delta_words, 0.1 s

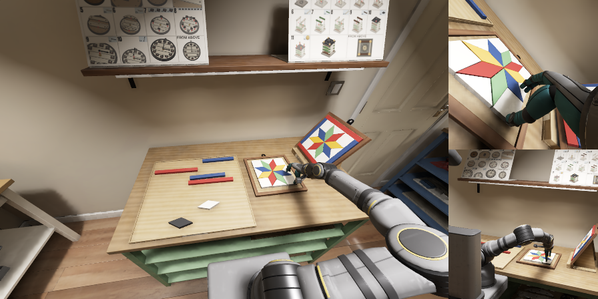R 347 596 505, -2 99 12, -14 -12 98, 59, tips 13 3 104, 20 75 106, 6 75 105. Base. Camera 646, 0 64 77, 100 0 0

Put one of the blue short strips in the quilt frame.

R left 9 up 11 away 2 tipaway 0 close 18t500511500i500491500m500490500
